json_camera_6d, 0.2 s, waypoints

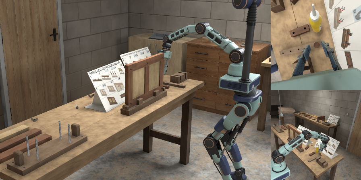R 223 -156 3012, -20 98 4, -83 -19 53, 50. Base. Camera 905, 0 -95 -32
{"arm": {"position": [0.223, -0.156, 3.012], "rotation": [-0.528, -0.068, -0.846, -0.826, -0.188, 0.531], "gripper": 0.050}, "base": [0.000, 0.000, 0.000]}

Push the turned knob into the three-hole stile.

{"arm": {"position": [0.221, -0.128, 3.020], "rotation": [-0.533, -0.075, -0.842, -0.822, -0.191, 0.537], "gripper": 0.051}, "base": [0.000, -0.001, 0.000]}
